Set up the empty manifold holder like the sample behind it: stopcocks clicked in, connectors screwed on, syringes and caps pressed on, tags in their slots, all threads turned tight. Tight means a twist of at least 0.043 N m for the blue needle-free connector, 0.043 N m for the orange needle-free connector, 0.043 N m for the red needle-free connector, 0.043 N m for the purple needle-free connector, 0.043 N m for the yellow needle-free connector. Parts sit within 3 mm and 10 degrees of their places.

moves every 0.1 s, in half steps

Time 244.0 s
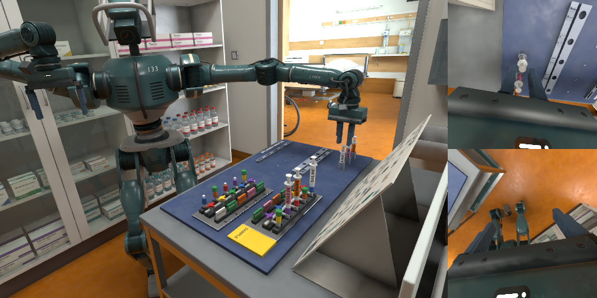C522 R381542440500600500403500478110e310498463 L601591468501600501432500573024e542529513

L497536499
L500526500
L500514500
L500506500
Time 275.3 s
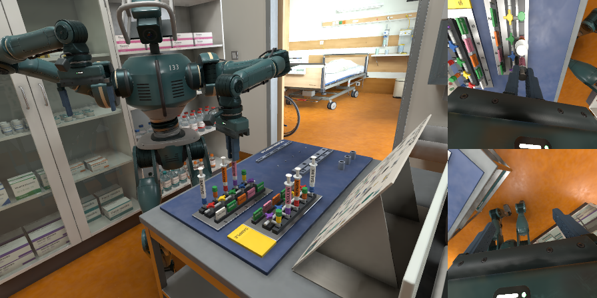C522 R401542443500600500403500477110e329498466 L503583436500600500447499585014e547520496

L500524500e499502498
L500532500
L502538499
L502540499
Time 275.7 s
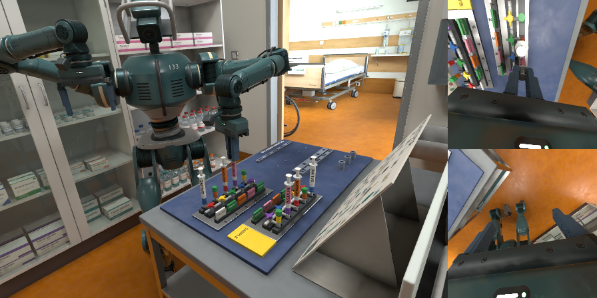C522 R400542444500600499403500477110e329498466 L503584436500600499447500585014e547519495

L503538501
L503528501
L503516501
L501506502
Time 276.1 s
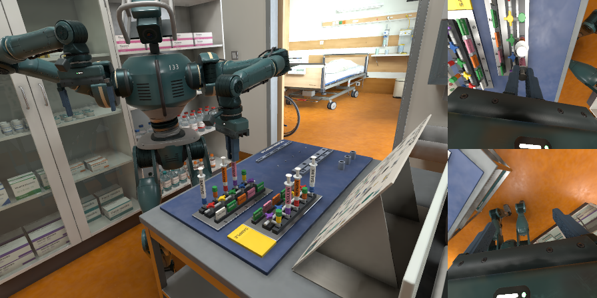C522 R400542444500600500403500477110e329498466 L503584436499600500447500585014e547519496

L501498502
hold
hold
hold
hold
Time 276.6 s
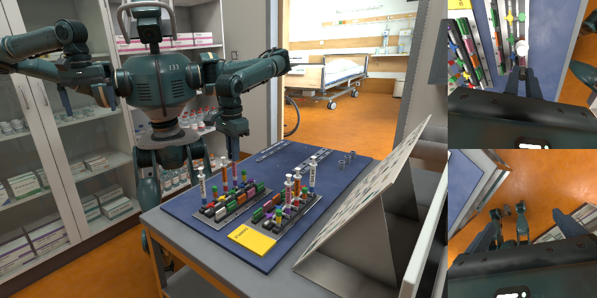C522 R401542443500600500403500477110e329498466 L503584436500600500447500585014e547519496

L500498500500500500510
L501498502500500500508
L501498502
hold
hold
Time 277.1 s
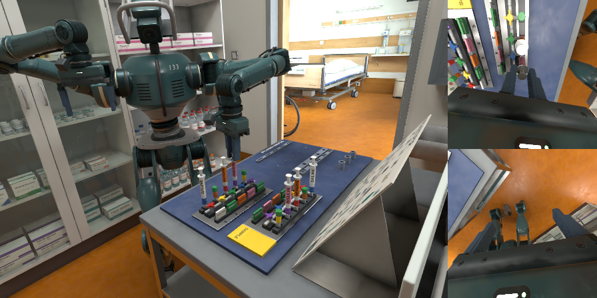C522 R401542443500600500403500477110e329498466 L503583436500600500447500585022e547519496

L499496498
L499488498
L500472500
L502458504
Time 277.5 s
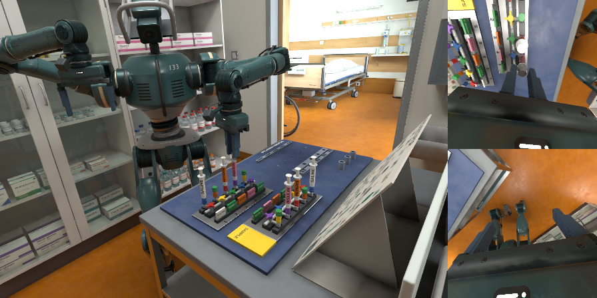C522 R401542443500600500403500477110e329498466 L503579436500600500447500585022e547518496

L508446511
L517438523
L537442548
L554456573
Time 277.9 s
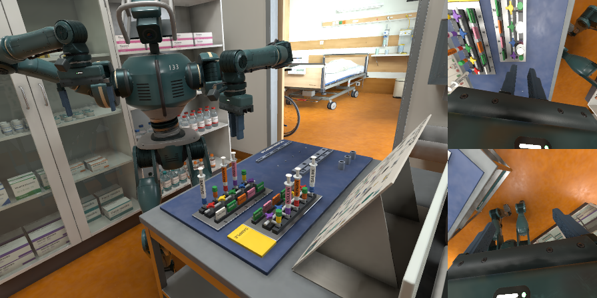C522 R400542443500600500403500477110e329498466 L509567443500600500447500585022e551513502

L568472591
L571486596502500499540
L572496598502500499540
L569504592502500499540
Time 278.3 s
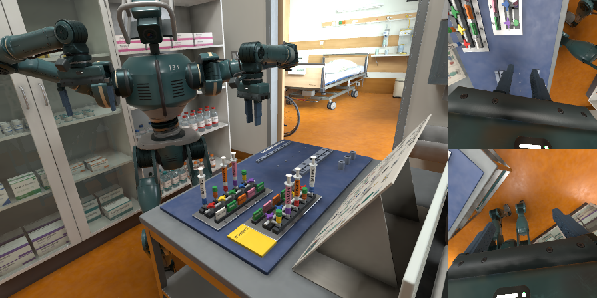C522 R401542443500600500403500477110e329498466 L522564461500600500447500585032e562516524

L561510581500500500540
L552514568500500500539
L537520548
L522522529
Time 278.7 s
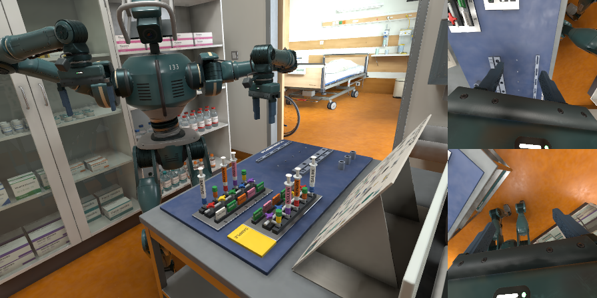C522 R401542443500600500403500477110e329498466 L533567476500600499447500585073e566522542

L511518512
L505512504
hold
hold
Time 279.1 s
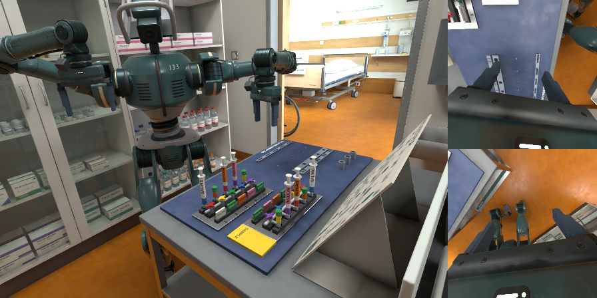C522 R401542443500600500403500477110e329498466 L534569478500600500447500585080e566524545

hold
hold
hold
hold
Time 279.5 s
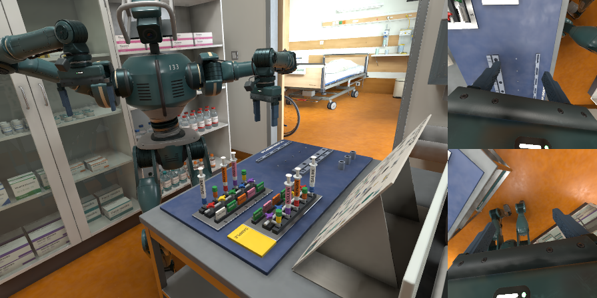C522 R401542443500600500403500477110e329498466 L534569477500600500447500585080e566524545

hold
hold
hold
hold
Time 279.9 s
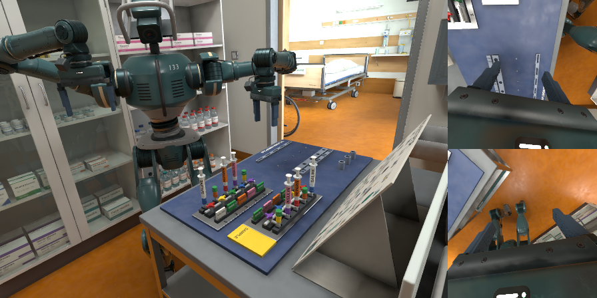C522 R401542443500600500403500477110e329498466 L534569477500600500447500585080e566524545

done
